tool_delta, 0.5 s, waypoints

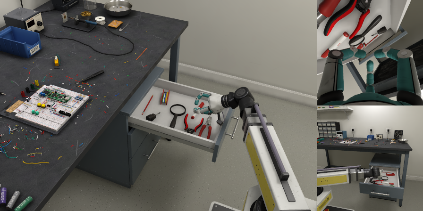R 202 996 1163, -77 55 33, -61 -79 -10, 23, tips 0 -20 133, 17 10 133, -17 10 133. Camera 1106, 2 65 76, 100 -2 0

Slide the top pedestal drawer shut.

R484458393485497529483t500506500i491495500m509495500
